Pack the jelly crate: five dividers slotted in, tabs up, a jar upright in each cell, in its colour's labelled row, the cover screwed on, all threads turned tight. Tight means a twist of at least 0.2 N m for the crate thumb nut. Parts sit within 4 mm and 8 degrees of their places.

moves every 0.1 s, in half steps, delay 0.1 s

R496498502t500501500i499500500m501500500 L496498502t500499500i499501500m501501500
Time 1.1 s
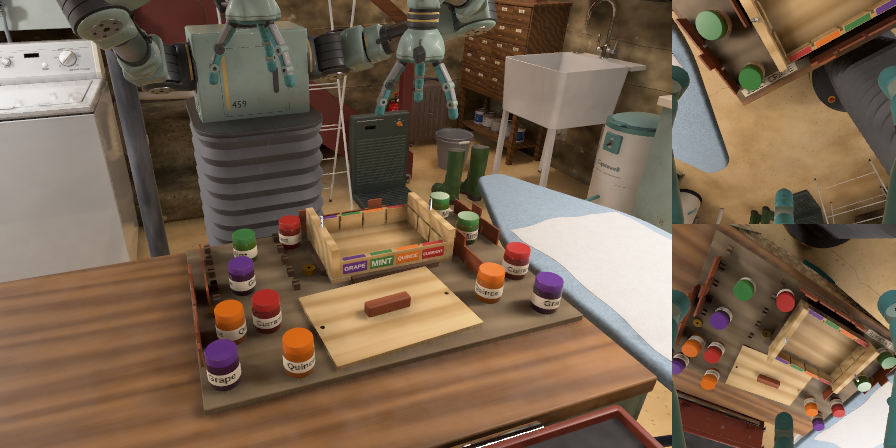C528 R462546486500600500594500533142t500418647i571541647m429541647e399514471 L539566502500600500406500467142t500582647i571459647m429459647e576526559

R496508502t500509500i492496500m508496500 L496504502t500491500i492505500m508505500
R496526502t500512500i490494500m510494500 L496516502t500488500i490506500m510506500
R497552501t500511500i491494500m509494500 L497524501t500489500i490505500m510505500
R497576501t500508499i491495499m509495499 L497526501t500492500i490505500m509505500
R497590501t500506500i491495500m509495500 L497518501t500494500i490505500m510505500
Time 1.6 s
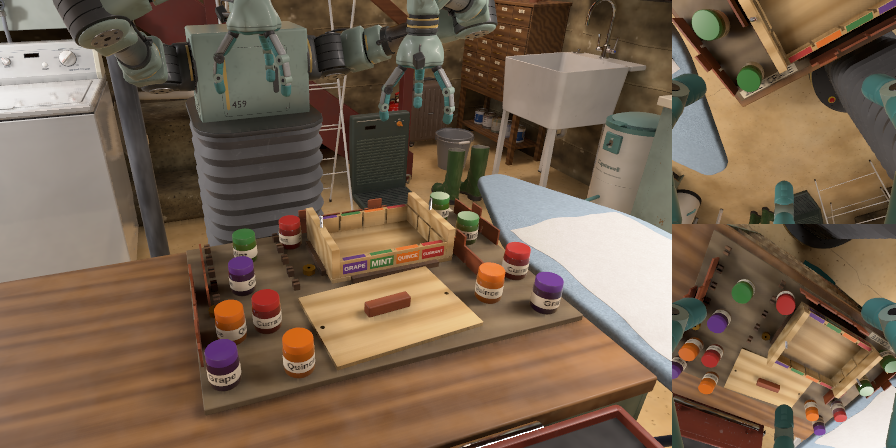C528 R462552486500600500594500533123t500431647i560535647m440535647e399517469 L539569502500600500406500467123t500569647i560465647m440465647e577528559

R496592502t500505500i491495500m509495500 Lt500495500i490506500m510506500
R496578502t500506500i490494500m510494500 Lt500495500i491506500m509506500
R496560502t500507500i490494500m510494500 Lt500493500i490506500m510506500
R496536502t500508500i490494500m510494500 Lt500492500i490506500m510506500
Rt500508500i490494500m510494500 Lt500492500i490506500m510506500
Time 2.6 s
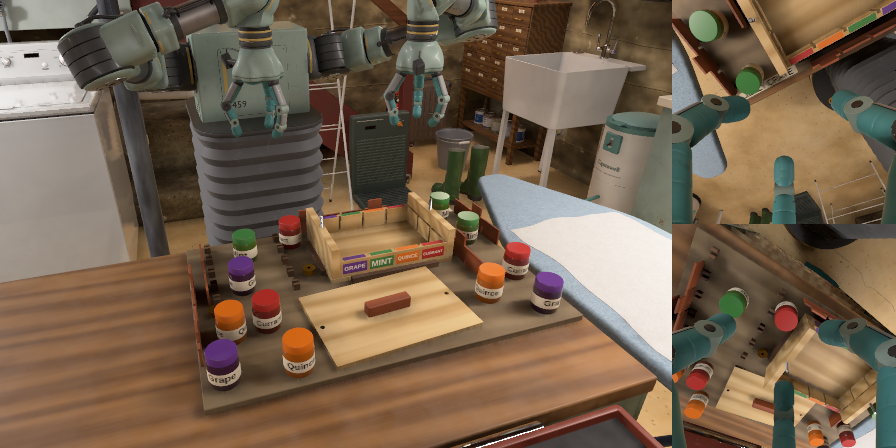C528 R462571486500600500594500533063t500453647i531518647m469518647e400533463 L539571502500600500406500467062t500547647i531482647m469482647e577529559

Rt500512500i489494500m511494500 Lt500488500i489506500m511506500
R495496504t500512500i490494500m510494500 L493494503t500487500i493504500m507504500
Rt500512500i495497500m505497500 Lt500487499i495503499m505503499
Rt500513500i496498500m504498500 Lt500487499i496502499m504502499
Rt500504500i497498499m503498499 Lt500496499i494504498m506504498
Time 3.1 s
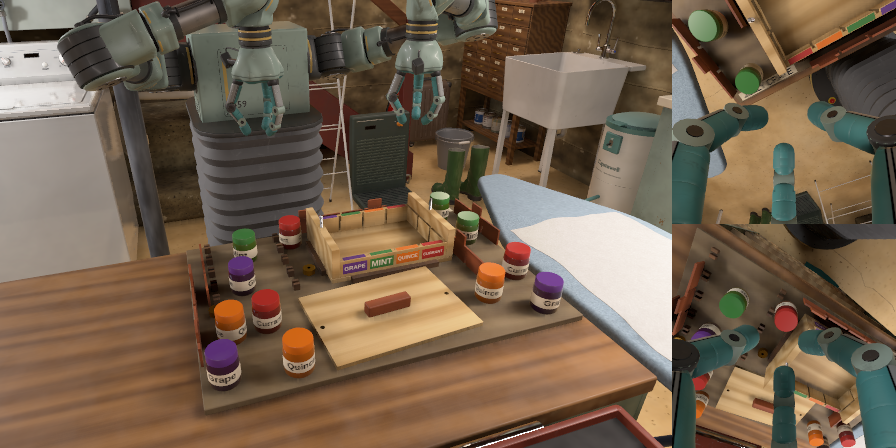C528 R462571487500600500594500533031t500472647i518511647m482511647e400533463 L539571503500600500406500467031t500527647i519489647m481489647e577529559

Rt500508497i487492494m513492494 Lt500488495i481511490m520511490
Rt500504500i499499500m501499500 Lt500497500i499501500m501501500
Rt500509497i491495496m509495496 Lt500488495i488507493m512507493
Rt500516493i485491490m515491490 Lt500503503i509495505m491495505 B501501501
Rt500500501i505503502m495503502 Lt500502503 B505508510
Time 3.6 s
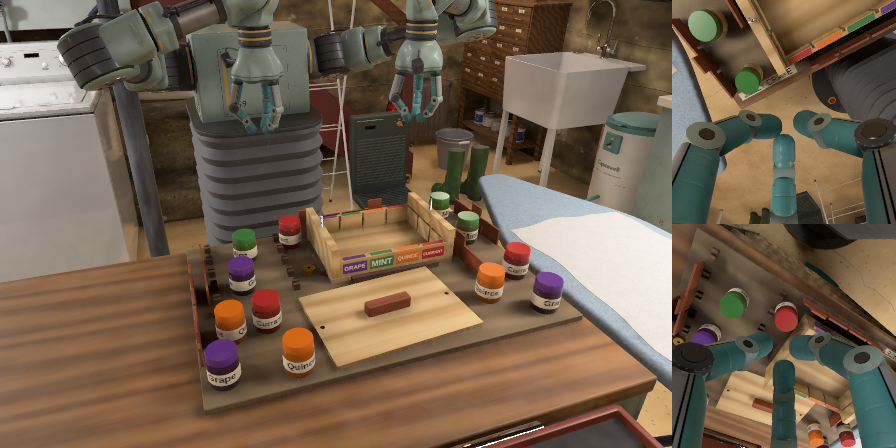C528 R462571487500600500594500533010t500483645i510506644m490506644e400533463 L539571503500600500406500467005t500515643i507496642m493496642e577529559

R497498501 Lt500505504 B514520525
Lt500501501 B522533542
B528542553
Lm499499500 B530545556
B528541551
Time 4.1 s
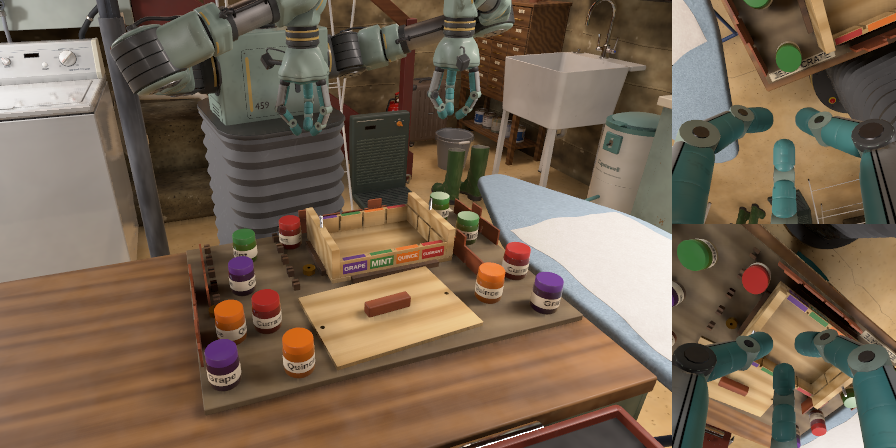C528 R489571485500600500589500545021t500481647i516509647m484509647e426533457 L564571511500600500411500455021t500519647i516491647m484491647e592529570

B521531539
B511517521
hold
hold
hold
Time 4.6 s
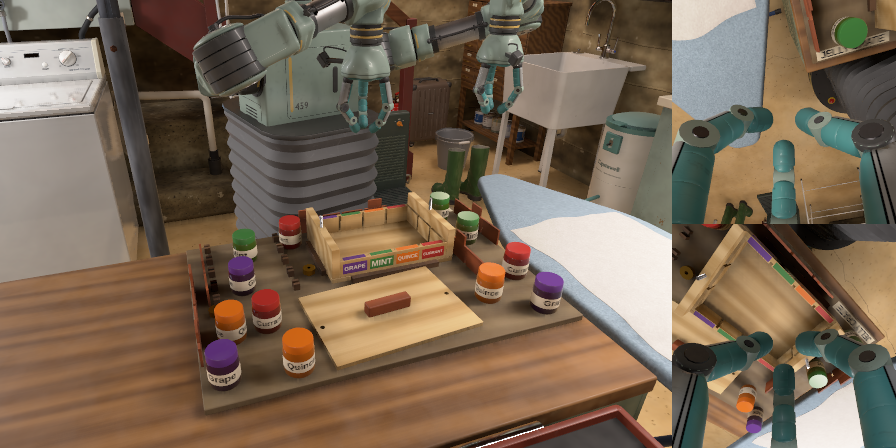C528 R510570488500600500585500553022t500481647i516509647m484509647e454533451 L582570521500600500415500447021t500519647i516491647m484490647e608528583

hold
hold
hold
hold
hold
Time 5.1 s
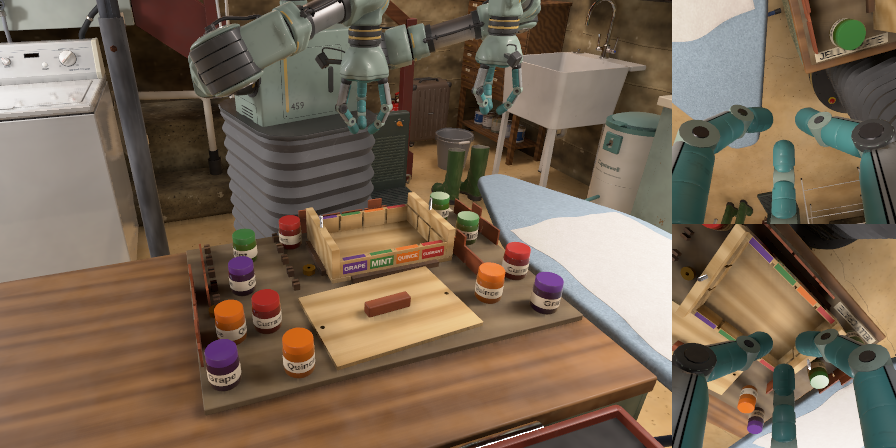C528 R511571488499600500585500553022t500481647i516509647m484509647e454533452 L583571520499600500415500447021t500519647i516491647m484490647e608529583

hold
hold
hold
hold
R499498501 E490500
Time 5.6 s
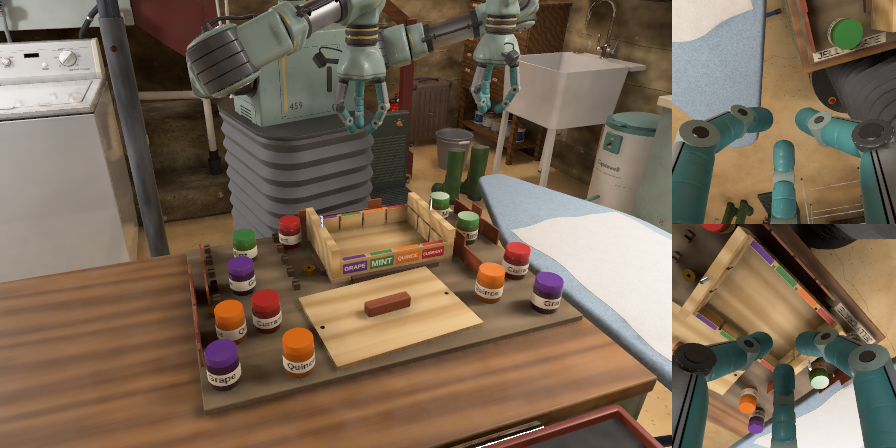C528 R510571488500600500585500553022t500481647i516509647m484509647e454533452 L582570520500600500415500447021t500519647i516491647m484490647e608529583

E470499
E453499
E452498
L494496501
hold
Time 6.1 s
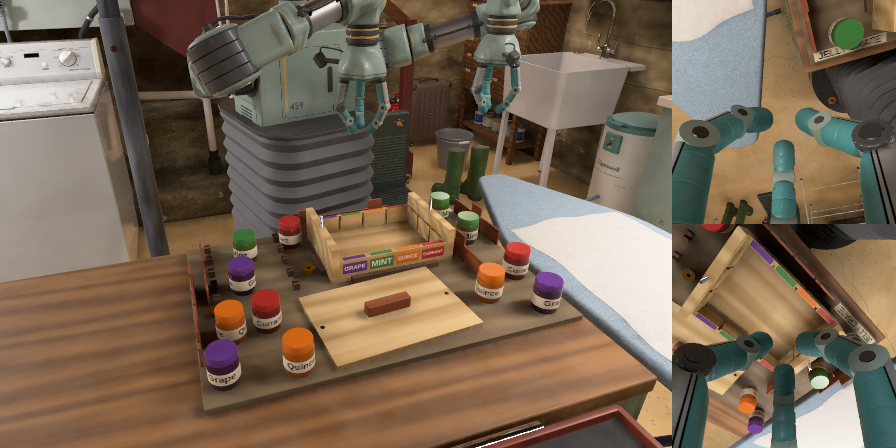C528 R510571488500600500585500553022t500481647i516509647m484509647e454533452 L582571520500600500415500447021t500519647i516491647m484490647e608529583

hold
hold
hold
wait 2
R482506487501502498500 L479506496499512497500
R468514468502502497500 L457516489500524496500
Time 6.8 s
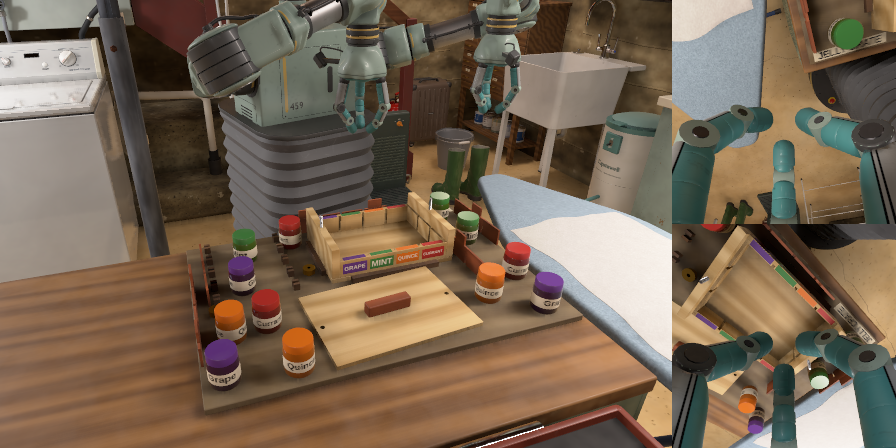C528 R510571488500600500585500553022t500481647i516509647m484509647e454533452 L582571520500600500415500447021t500519647i516491647m484490647e608529583

R447528445503504495500 L431528482501540491500
R433536427503506495500 L412534475502548489500
R422542418504508493500 L403540474500554488500
R419544414503508492500 L401542473502556489500
R421544415503508492500 L402544476502558489500
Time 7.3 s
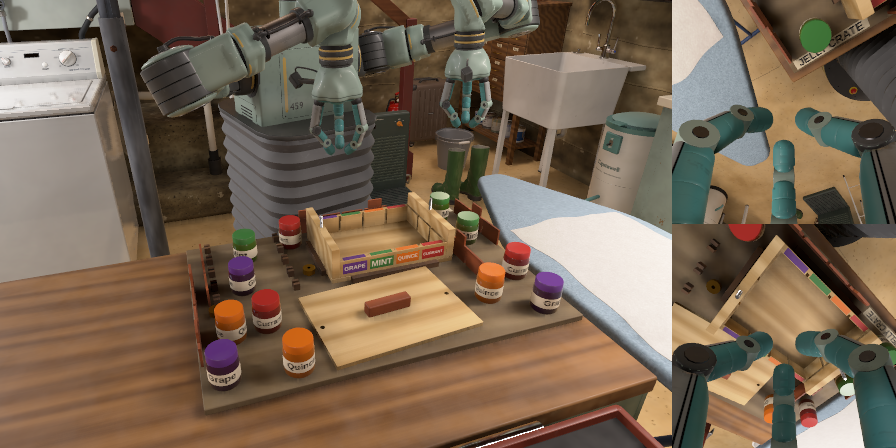C528 R498578474504600503587495549022t500481647i516509647m484509647e437540447 L566578515507600500403507478021t500519647i516491647m484490647e605529572

R421544415503508492500 L402542476502558489500
R421544415504508493500 L402542476499558490500
R420546414504508493500 L404542475499556490500
R420546414503508492500 L404544475499556490500
R420544414503508492500 L403544477499556490500
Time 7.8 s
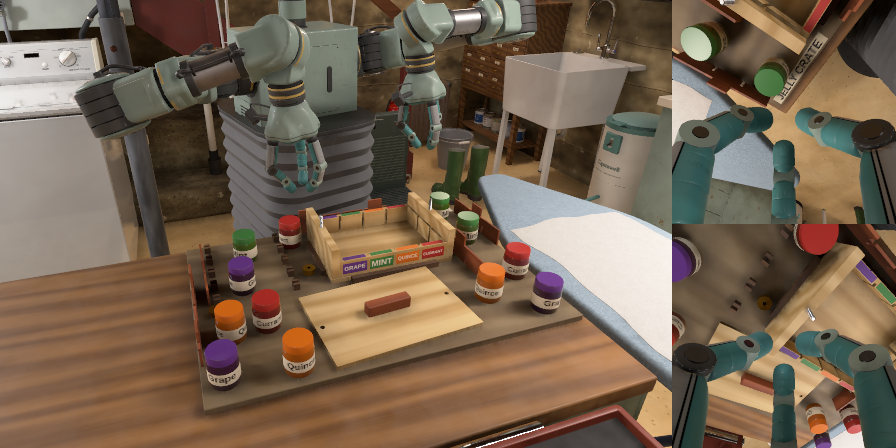C528 R480589454510599506589488543022t500481647i516509647m484509647e410549448 L545588509515599496404515522021t500519647i516491647m484490647e597530551

R421544415503508492500 L403542477494558491500
R423544416502508494500 L405542478493558493500e436520417
R424544414502508494500 L407544479490558494500e433522422
R424544414502508494500 L407544479493558493500e429522425
R424544414503508492500 L408542477491558492500e426518430
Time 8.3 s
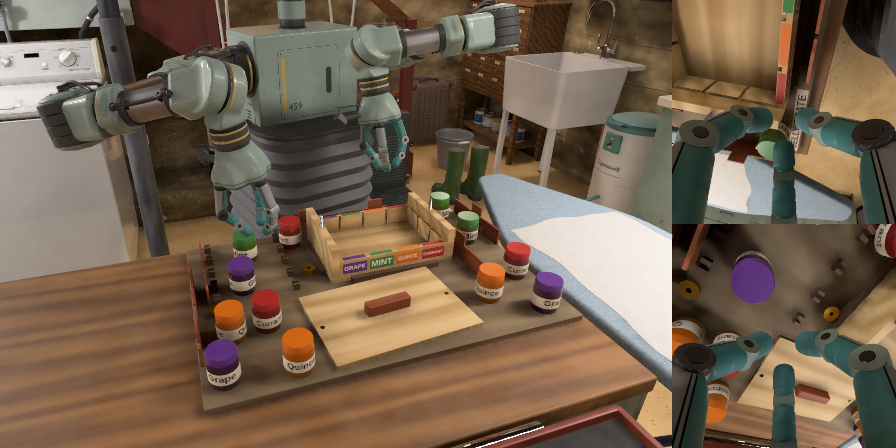C528 R463599435516598507591482538022t500481647i516509647m484509647e390556454 L523598503518597484424524560021t500519647i516491647m484490647e582532530

R423544416501508491500 L408542477493558493500
R425542417501508491500 L408542477490556494500
R429540422500508493500 L410542479492554495500
R440532434500508496500 L422536484492548495500
R453526451500506496500 L439526488493538496500
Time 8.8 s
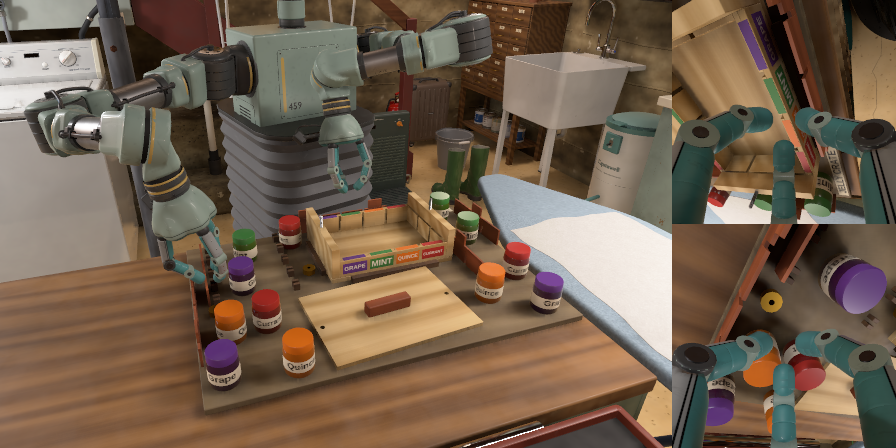C528 R446610415523597508592475532022t500481647i516509647m484509647e381560459 L502608498513595471458532585021t500519647i516491647m484490647e564536516

R474512474 L465514495497522498500
R489504491 L485506498498510499500
hold
hold
hold
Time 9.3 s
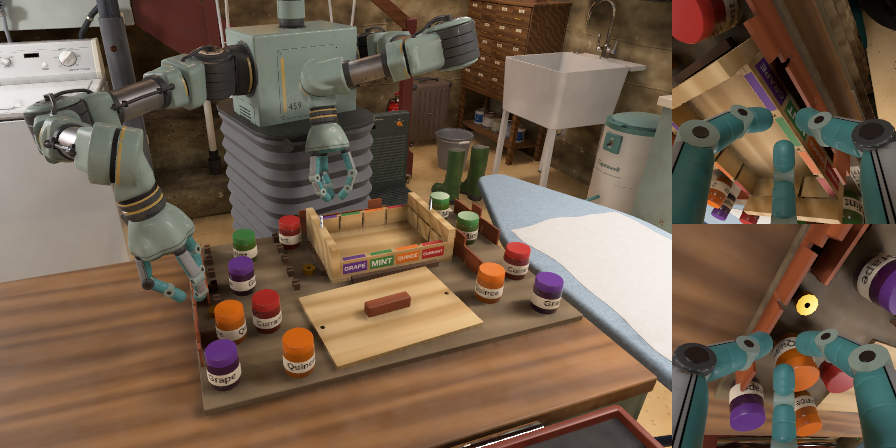C528 R441612410525596508592474530022t500481647i516509647m484509647e380561459 L496611496511594468471534589021t500519647i516491647m484490647e556537512

L501496503
hold
R502496504 L502496504
R506496506 L504496505
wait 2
L502498504
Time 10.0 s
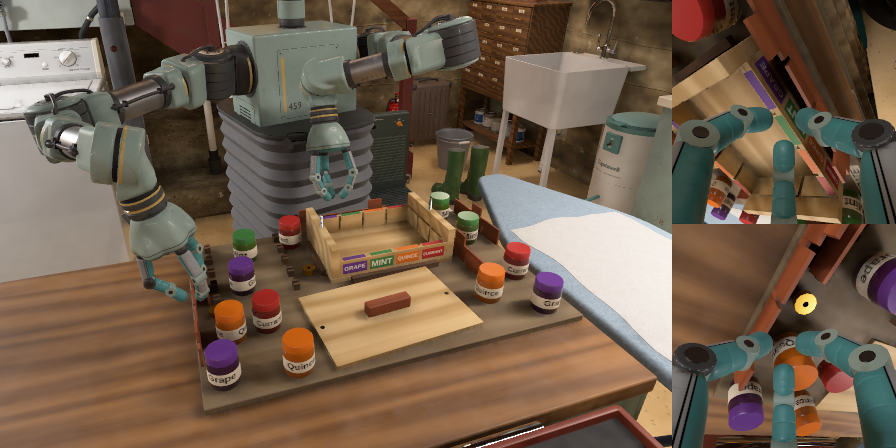C528 R441612410525597508592474530022t500481647i516509647m484509647e381561459 L496611496511594468471534589021t500519647i516491647m484490647e557537512

hold
hold
L500518504
L498540506499500502500
L497558505
R501496503 L498560503e496554491
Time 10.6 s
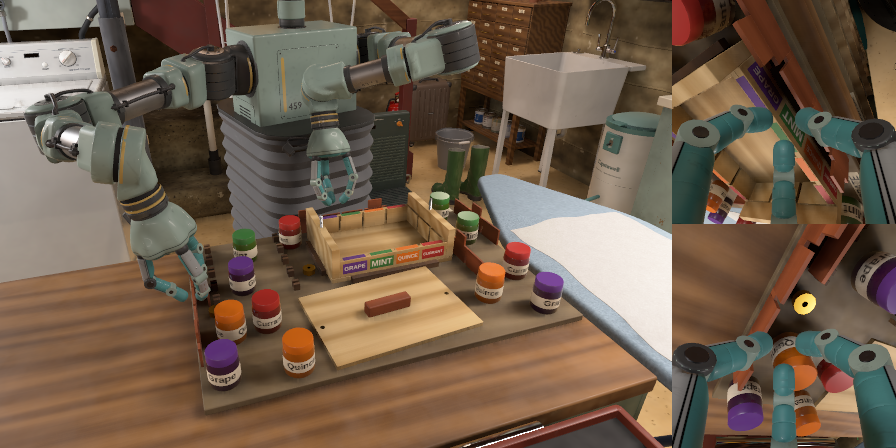C528 R441612410525597508592474530022t500481647i516509647m484509647e381561459 L496616496511594467471534589021t500519647i516491647m484490647e557539512

L501554503e500548493
L501546503e499542494
L501528503e499524497
Le498514499
hold
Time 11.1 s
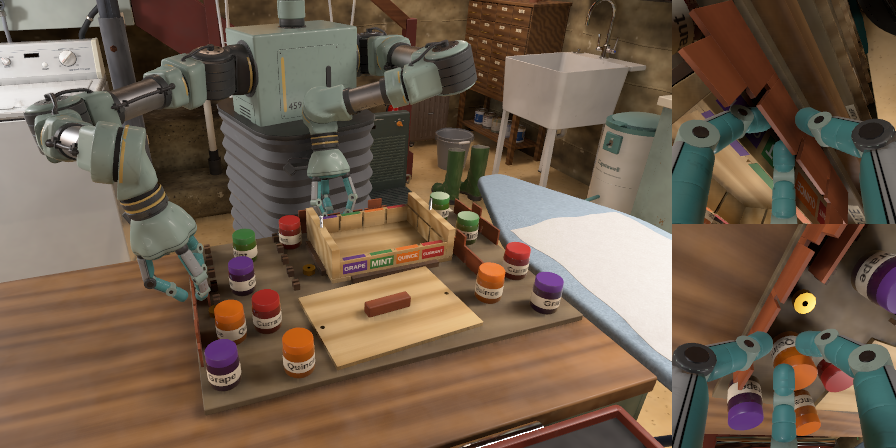C528 R442612410525597508592474530022t500481647i516509647m484509647e381561459 L496626496510594467470534589021t500519647i516491647m484490647e556548510

hold
hold
L502498504500502500500t500496500i496502500m504502500
Lt500495500
L501498503t500495500i495502500m504503500
Lt500495500i495503500m505503500
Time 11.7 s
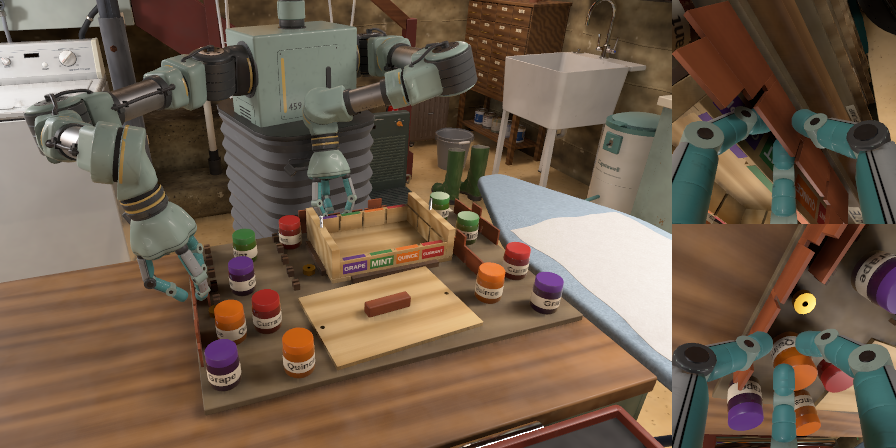C528 R441612410525597508592474530022t500481647i516509647m484509647e381561459 L496626496510594467471534589015t500515647i513492647m486492647e556548510

Lt500495500i495503500
Lt500495500i495503500m505503500
Lt500500499i495503500m505503500
L501496503t500493496i492505495m508505495
L500486507t500481489i479513484m520513484
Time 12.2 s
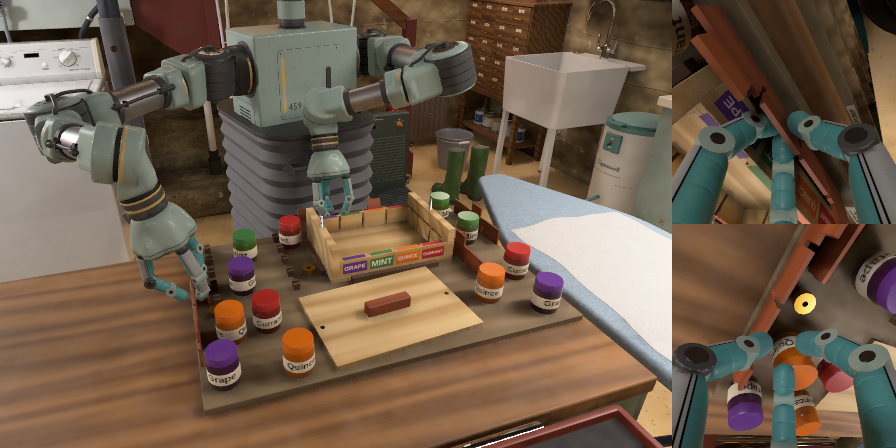C528 R441612410525597508592474530022t500481647i516509647m484509647e381561459 L496626496510594467471534589005t500512647i508495648m492495648e556548510

L499474509500498500500t500471481i470519471m529518472
L499460509t500469478i469520468m532519468
L498446506t500470479i468520468
L503424502t500471479
L508406495
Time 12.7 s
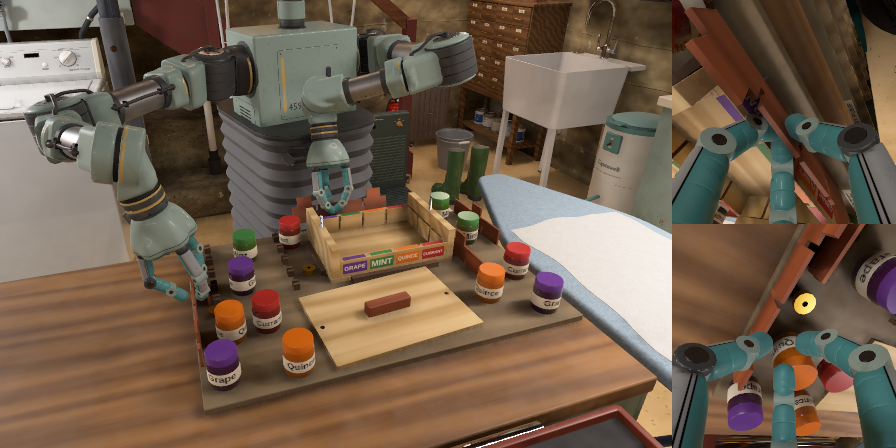C528 R441612410525597508592474530022t500481647i516509647m484509647e381561459 L496619497510594467471534589000t500509646i505495645m495495645e556544510

L517406485506500502500i469520468e531446526
L526424474514500504500
L538454458525500509500
L550478444533500511500
L559494433536500513500
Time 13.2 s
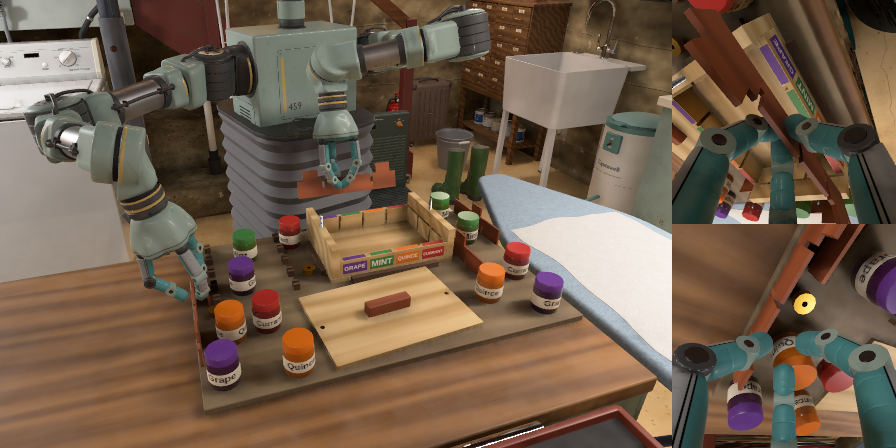C528 R441612411525597508592474530022t500481647i516509647m484509647e381561459 L501603491508597477470524592000t500509646i505495645m495495645e563533516

L561498430535500512500
L554500440527500510500
L540500455517502506500
L524500477508502503500
L510498492
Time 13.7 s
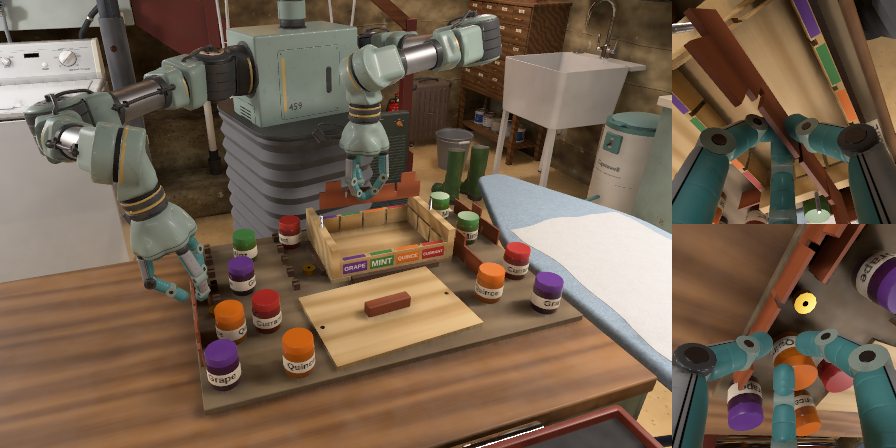C528 R442612410525597508592474530022t500481647i516509647m484509647e380561459 L512603478500600499469501595000t500509646i505495645m495495645e569536519

hold
hold
hold
L500504504501500498500
L500512504
L500518504
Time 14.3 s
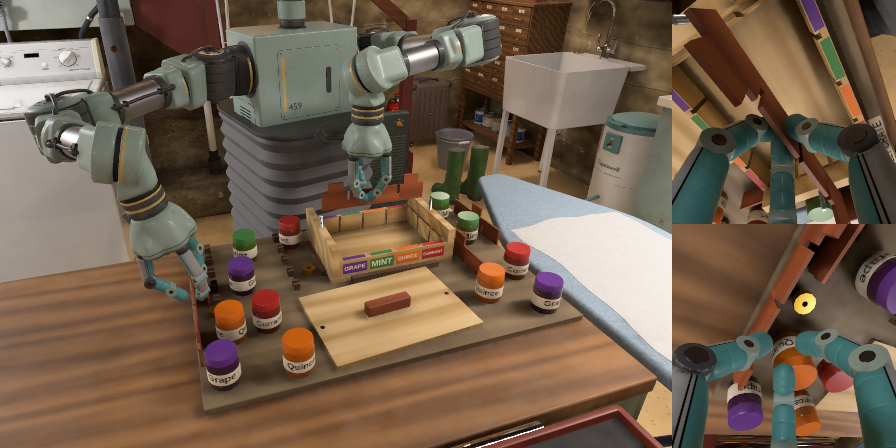C528 R442612410525597508592474530022t500481647i516509647m484509647e380561459 L512604477500600500469500595000t500509646i505495645m495495645e569536519

L500520504503502499500
L500516504
L500512504
L500508504
L500506504
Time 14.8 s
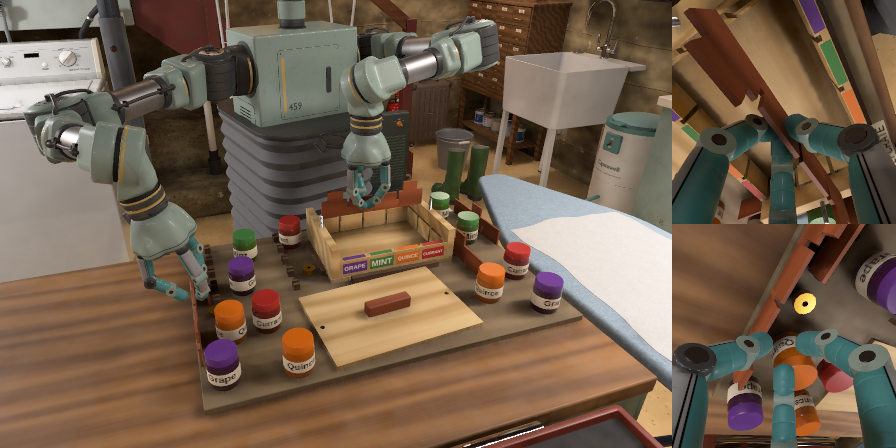C528 R442612410525597508592474530022t500481647i516509647m484509647e380561459 L512608478501600502470499595000t500509646i505495645m495495645e568539518

L501506503
L501504503
L501506503
L501506503
hold
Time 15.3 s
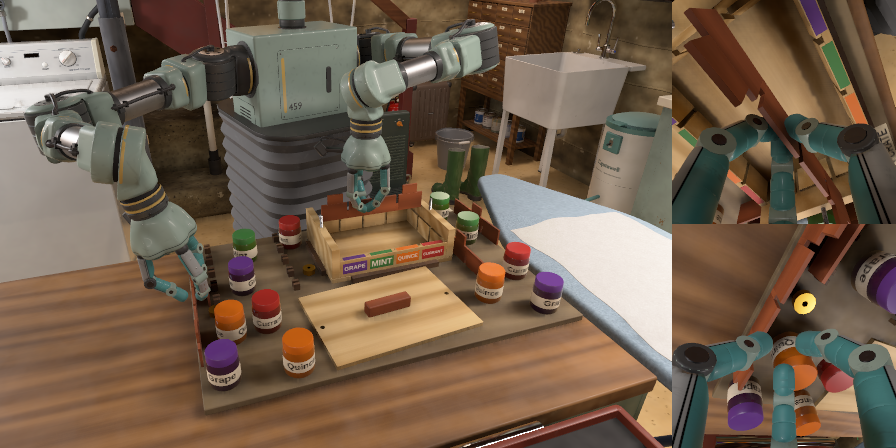C528 R442612410525597508592474530022t500481647i516509647m484509647e380561459 L512610478501600502470499595000t500509646i505495645m495495645e569540518

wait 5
L501498506
hold
hold
hold
L501506503
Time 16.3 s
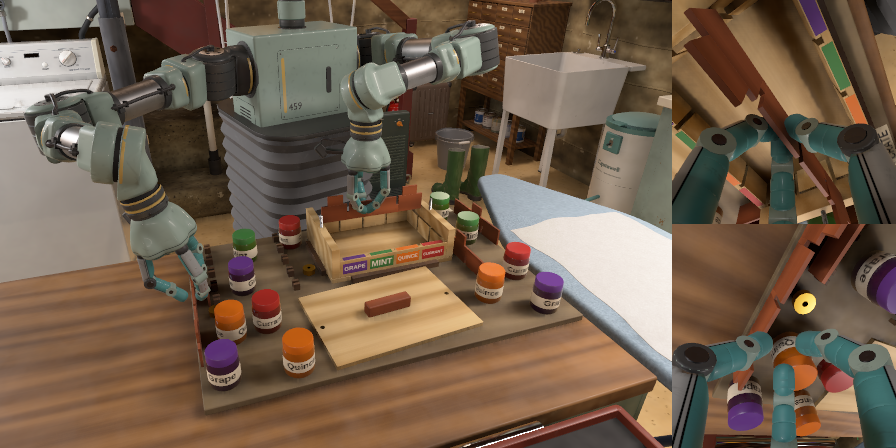C528 R441612410525597508592474530022t500481647i516509647m484509647e380561459 L512611478501600501470499595000t500509646i505495645m495495645e569540518

L501512503
L501518503
L501518503
L501516503
L499510502
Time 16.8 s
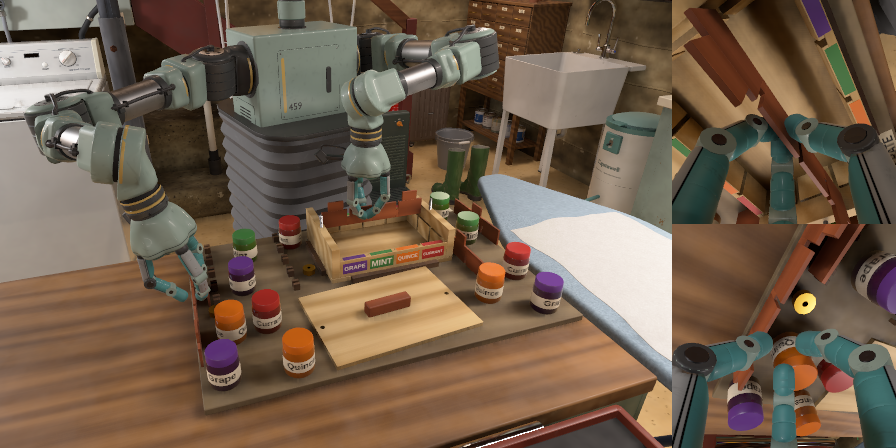C528 R441612410525597508592474530022t500481647i516509647m484509647e380561459 L512614478501600502470499595000t500509646i505495645m495495645e569542517

L499506502498500499500
L501506503e498516496
L501506503
L501506503
L501502503
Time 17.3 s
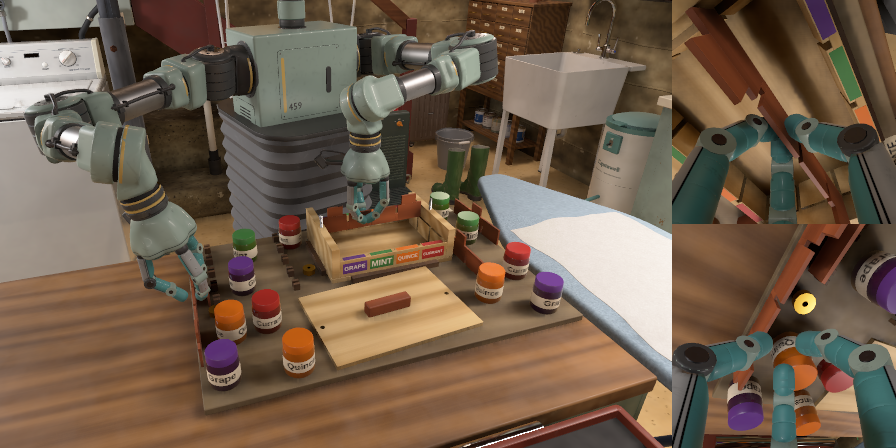C528 R441612410525597508592474530022t500481647i516509647m484509647e380561459 L512616478501600501470499595000t500509646i505495645m495495645e569545517

hold
hold
L501488503
L501478503
L501478503
hold
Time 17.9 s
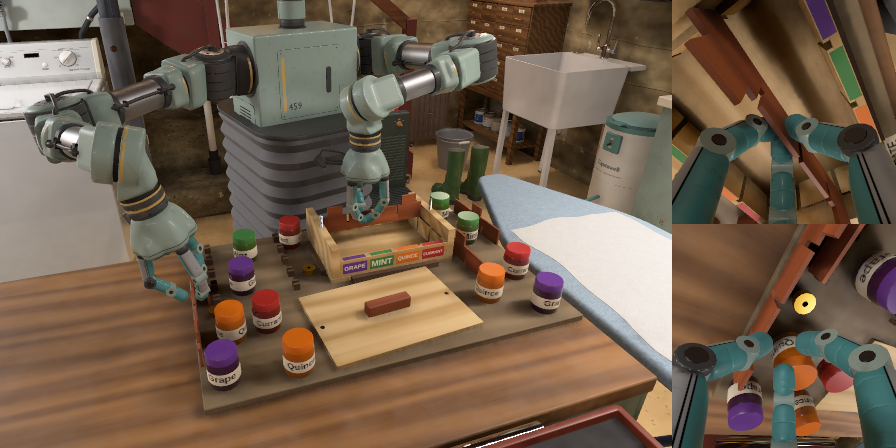C528 R442612410525597508592474530022t500481647i516509647m484509647e380561459 L512615478501600501470499595000t500509646i505495645m495495645e569544517

L501496506
hold
hold
L500500504499498502500
L501502506
L501504506498500503500
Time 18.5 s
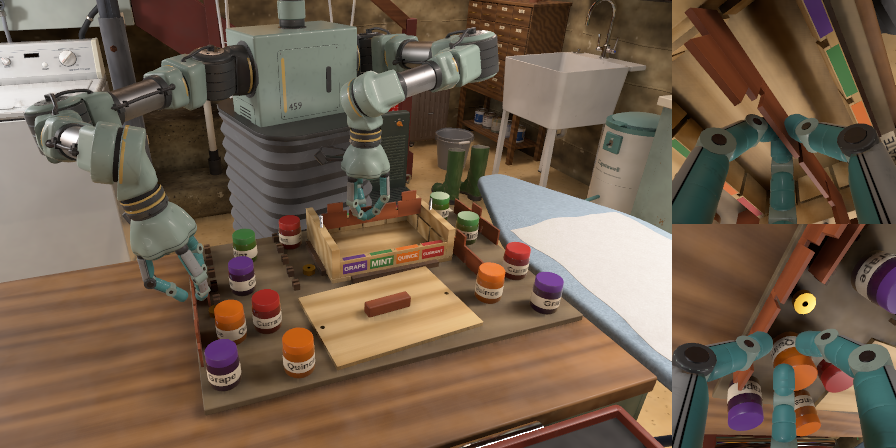C528 R441612410525597508592474530022t500481647i516509647m484509647e380561459 L512614478501600501470499595000t500509646i505495645m495495645e569544517

L502506504
L501506503
L501506503500500500500
L501504503
L501506503t500472480
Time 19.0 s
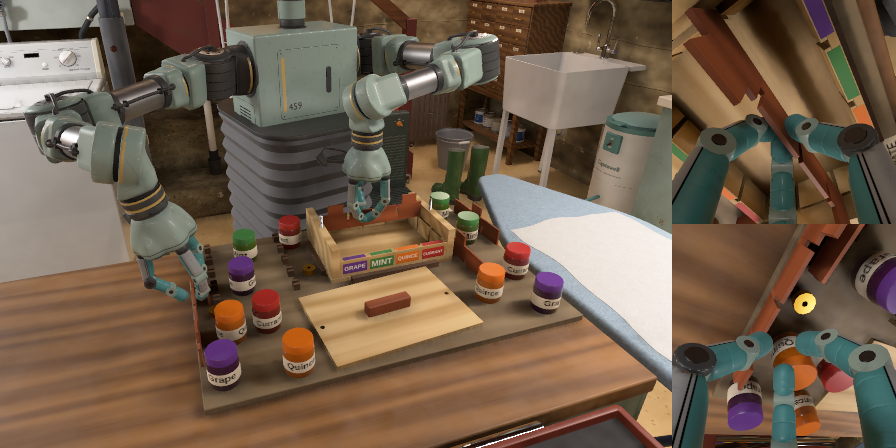C528 R441612411525597508592474530022t500481647i516509647m484509647e380561459 L512616478500600500470500595000t500509645i505495645m495495645e570545518

hold
L501506503
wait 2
L501496503
L500488504
L501486503
hold
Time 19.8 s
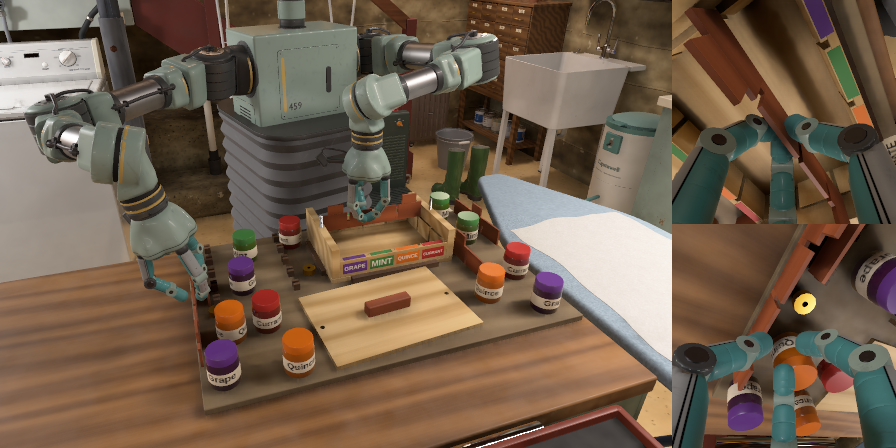C528 R442612410525597508592474530022t500481647i516509647m484509647e381561459 L512615478500600501470499595000t500509646i505495645m495495645e570545518

hold
L500496504
hold
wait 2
L501498503499500497500
hold
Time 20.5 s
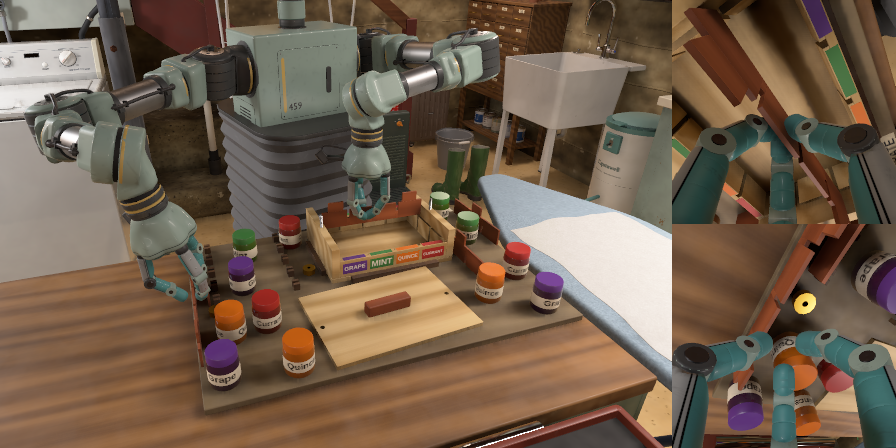C528 R441612410525597508592474530022t500481647i516509647m484509647e380561459 L512614478500600500470499595000t500509646i505495645m495495645e570544518

hold
L501500503
L501502503
L501506503
L501506503
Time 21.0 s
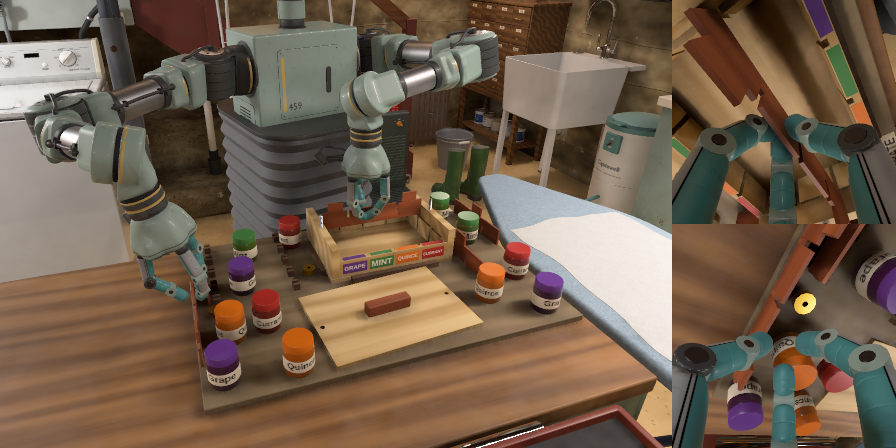C528 R441612410525597508592474530022t500481647i516509647m484509647e380561459 L512615478501600500470500595000t500509646i505495645m495495645e569544517

L501506503
L501504503
L501504503
L501504503
hold
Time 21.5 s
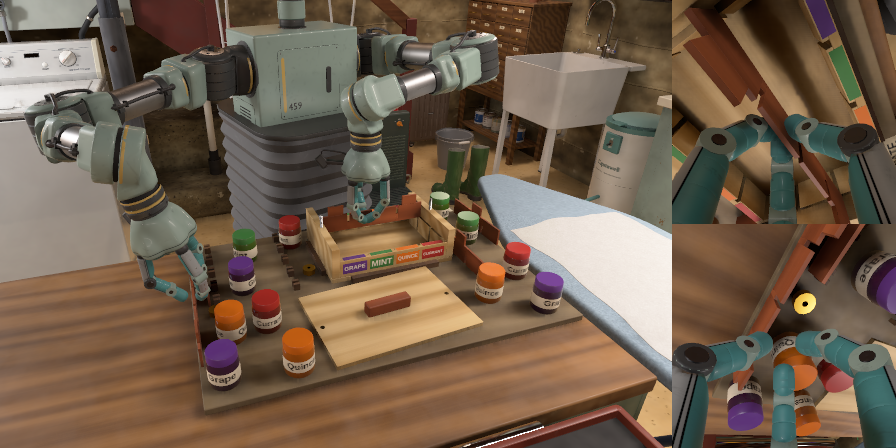C528 R442612410525597508592474530022t500481647i516509647m484509647e380561459 L512616478501600500470500595000t500509646i505495645m495495645e569545517

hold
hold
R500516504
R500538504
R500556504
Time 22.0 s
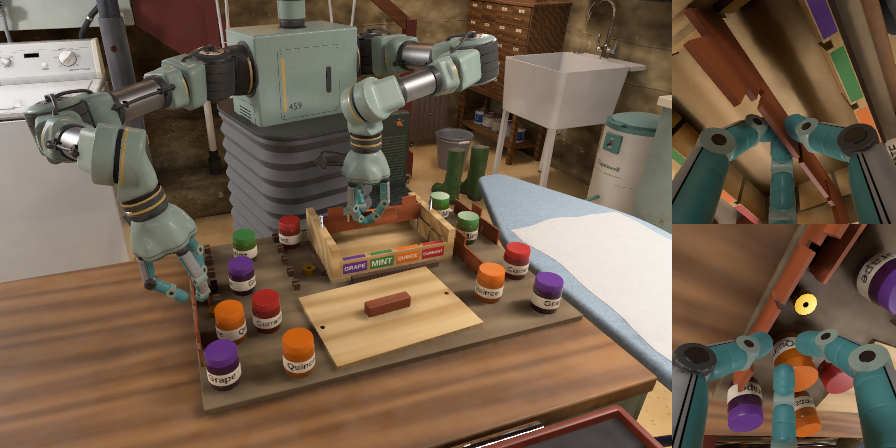C528 R441614410525597508592474530022t500481647i516509647m484509647e380561459 L512617478501600500470500595000t500509646i505495645m495495645e569545517

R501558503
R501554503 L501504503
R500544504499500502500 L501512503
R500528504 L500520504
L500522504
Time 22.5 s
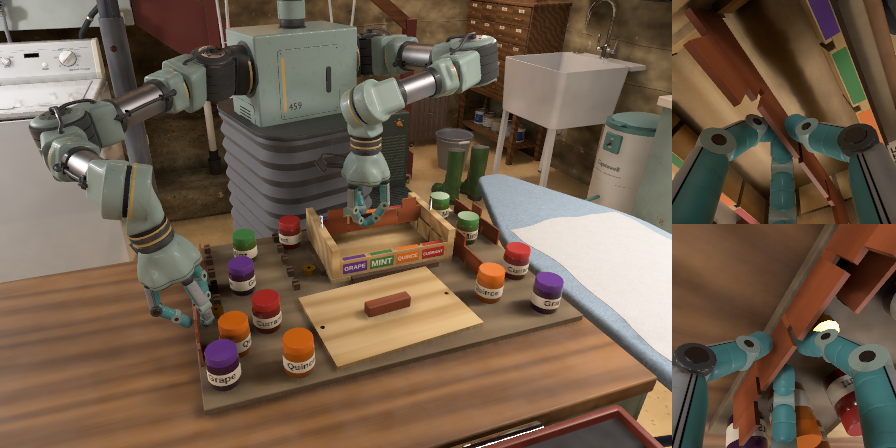C528 R441626411524597508592474530022t500481647i516509647m484509647e381566460 L512618478501600500470500595000t500509646i505495645m495495645e569546517

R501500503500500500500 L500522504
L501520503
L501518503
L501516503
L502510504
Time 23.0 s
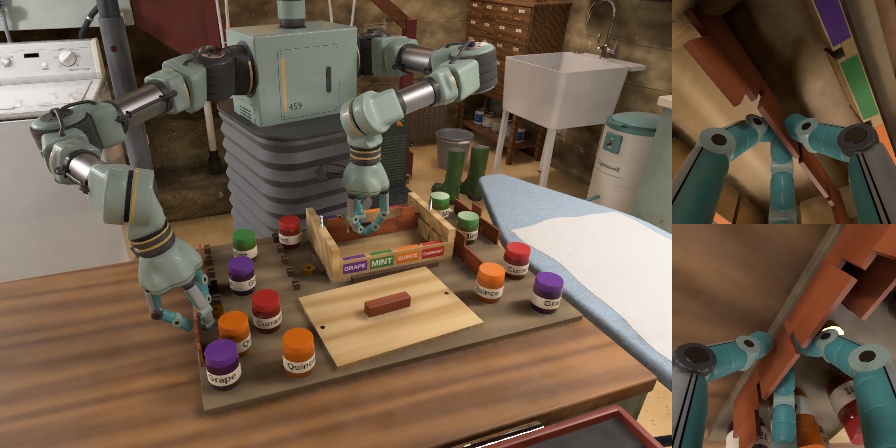C528 R441627411524597508592474530022t500481647i516509647m484509647e381567460 L512623478501600500470500595000t500509646i505495645m495495645e569549517

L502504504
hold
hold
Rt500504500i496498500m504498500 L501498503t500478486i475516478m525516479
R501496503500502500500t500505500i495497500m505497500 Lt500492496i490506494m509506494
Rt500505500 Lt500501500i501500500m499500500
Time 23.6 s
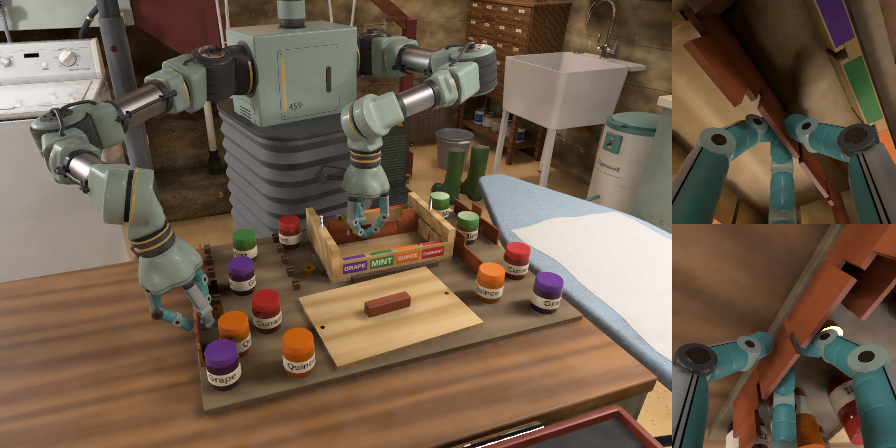C528 R441627411524597508592474530019t500483647i515509647m485509647e381567460 L512625478501600500470500595000t500509646i505495645m495495645e569550517

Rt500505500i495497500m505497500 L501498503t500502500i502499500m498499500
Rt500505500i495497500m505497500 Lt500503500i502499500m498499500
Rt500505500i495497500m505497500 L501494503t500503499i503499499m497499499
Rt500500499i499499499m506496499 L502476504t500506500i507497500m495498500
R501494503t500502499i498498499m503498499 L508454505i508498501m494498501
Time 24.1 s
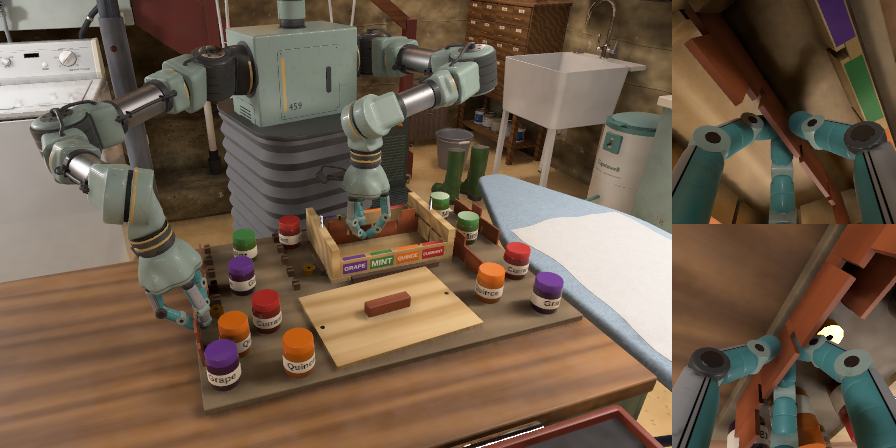C528 R441627411524597508592474529006t500489648i509506648m491506648e381567460 L512624478501600500470500595007t500514646i508493645m491493645e569550517

R501474503t500514492i484490489m515490489 L522434509499490502500t500503501
R501450503500498500500t500526484i472483477m526484477 L538424515499478502500i503499501m497499501
R502414504t500532477i466479466m533480466 L557430522500458500500
R504392505i467480467 L569442525500444500500e552476545
R510382511499496502500t500530479 L582458528500434500500m499500500e558492551
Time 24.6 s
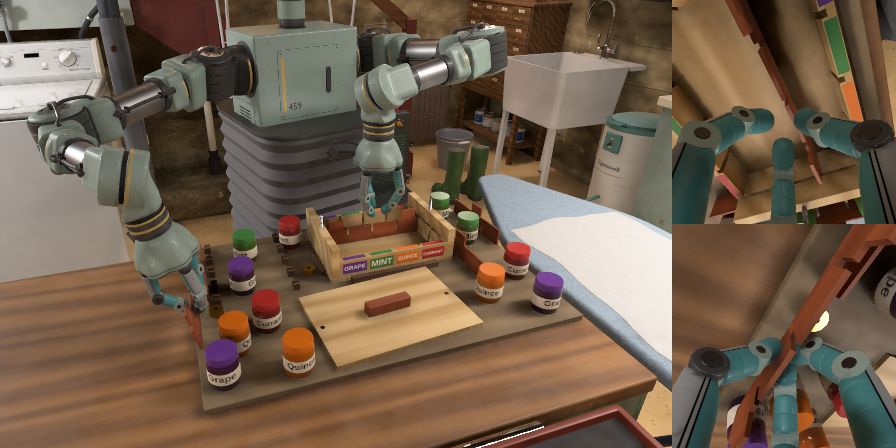C528 R441618411524597508592474530000t500491646i505504645m495504645e381564459 L520611480500600500455500589018t500518647i515491646m486491646e574542521

R522392518499492502500t500529479 L589468528500432500500
R544424532498478503500 L594472531500430500500
R565456548497464505500 L595472529500430500500
R581484558496454507500 L595472529500432500500
R587494564494452506500 L594474531500432500500
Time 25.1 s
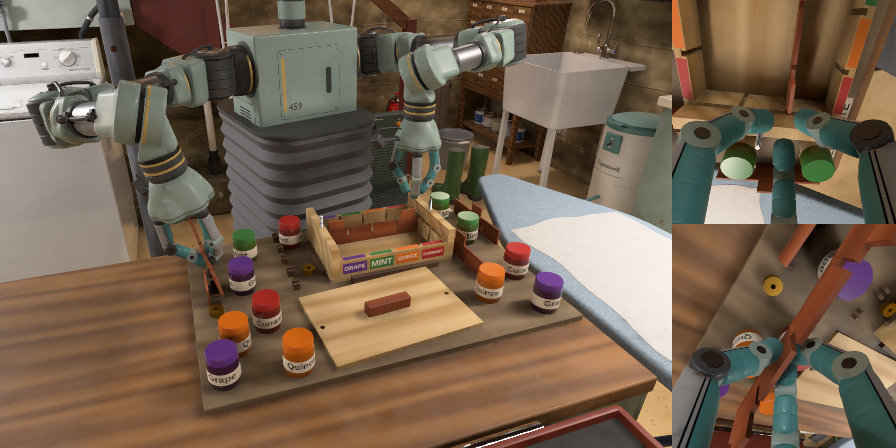C528 R450600416521597510587477544000t500491646i505504645m495504645e384556457 L540604486500600500415500553019t500518647i515491647m485491646e588540535

R589498565494452506500 L594474531500432500500
R591498566495452504500 L594474531500432500500
R591496566497452505500 L592474530500432500500
R591498566497452505500 L590478530501432498500
R591498566494452506500 L580490527501430498500
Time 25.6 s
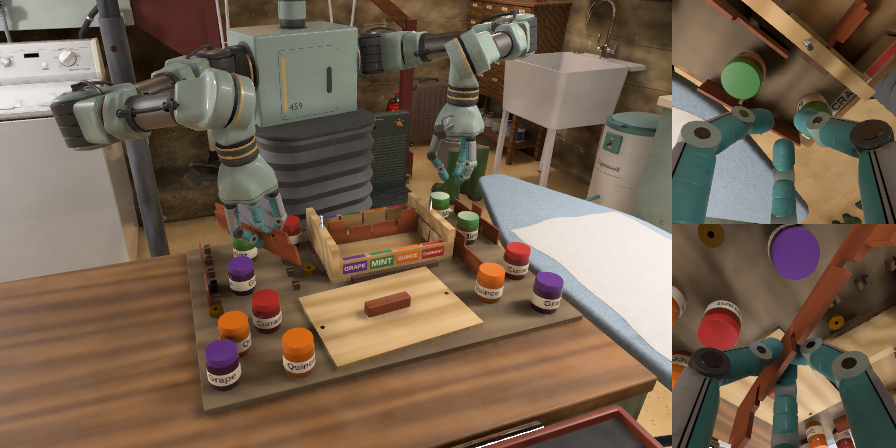C528 R469600430512598512566483573000t500491646i505504645m495504645e397555451 L561598492499600500400499503019t500518647i515491647m485491646e599539550

R591498566494452506500 L571508523501434498500
R589496565493452503500 L558540520500452500500
R589498565493452503500 L549568516500474500500
R588500567493452500500 L530578512
R589498565491452499500 L513568506
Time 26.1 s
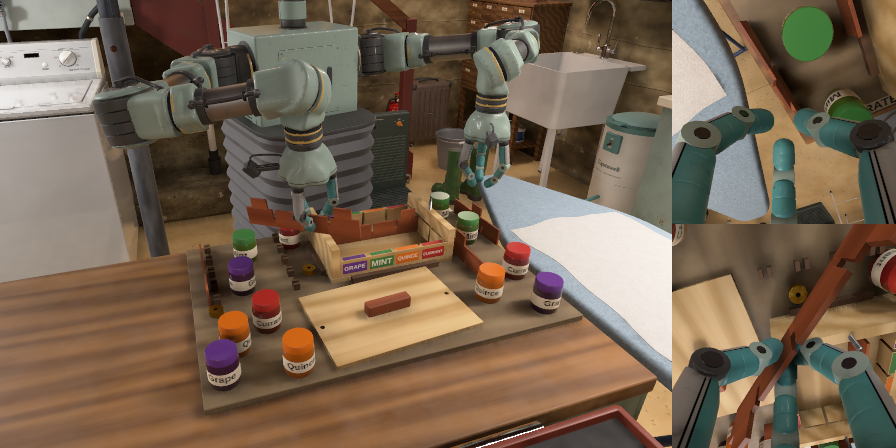C528 R489600444504599511534489593000t500491646i505504645m495504645e416553446 L575606496500600500406500466019t500518647i515491647m485491646e604543560

R588498567491452499500 L502540504498500499500
R586498566491452499500 L498518503
R588498567493452500500
R586498566493452500500
R587500564493454500500
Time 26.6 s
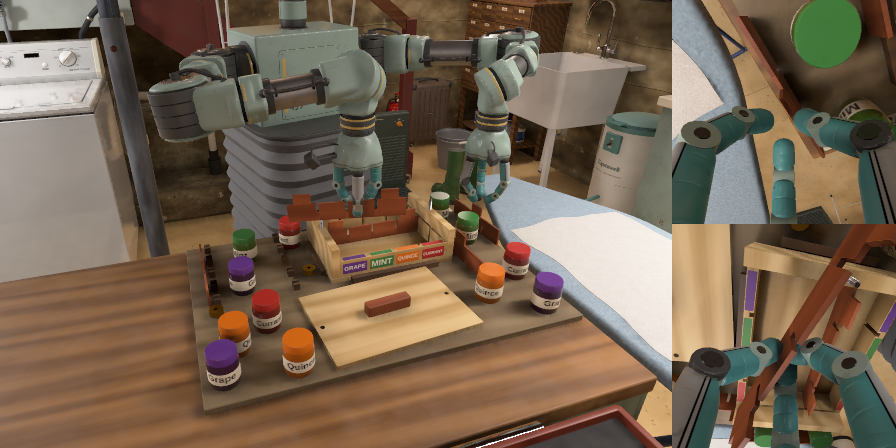C528 R510601459501600505498495600000t500491646i505504645m495504645e437550446 L576613496500600500406500465019t500518647i515491647m485491646e605549561

R584504562493456500500
R565514550494464498500
R543520534496474500500 L497496501
R518516516
R503508507
